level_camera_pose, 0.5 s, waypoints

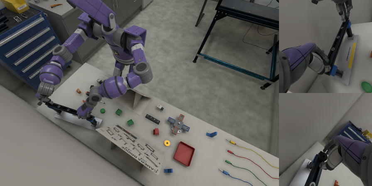R -628 855 446, 0 100 0, -94 0 34, 41, tips 16 18 124, 24 74 125, 6 73 125, -10 40 66. L -337 854 352, -1 100 0, 87 1 50, 16, tips 18 -32 123, 23 -59 124, 7 -68 125, -10 -43 56. Base. Camera 1063, 1 85 52, 100 -1 0
R343714361500600500406500534041t500500500i500500500m500500500r500500500 L416714338499600500587501550016t500500500i500500500m500500500r500500500 B500500500

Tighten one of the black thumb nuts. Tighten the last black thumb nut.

R343714361500600500400500507040t500501500m500501500 L416714338500600500587500550000t489486495i500504499m500513495
